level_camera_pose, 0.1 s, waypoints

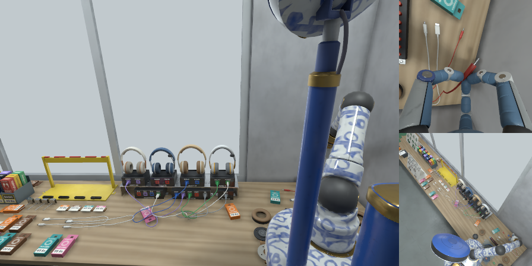R 610 591 1061, -25 92 29, 35 -20 91, 4, tips 0 -12 132, 6 8 131, -6 5 131. Base. Camera 784, -1 33 94, 100 4 0
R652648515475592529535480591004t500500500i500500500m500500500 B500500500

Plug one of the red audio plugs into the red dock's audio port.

R666634510489590541571479567000t500506496i498494497m503497497
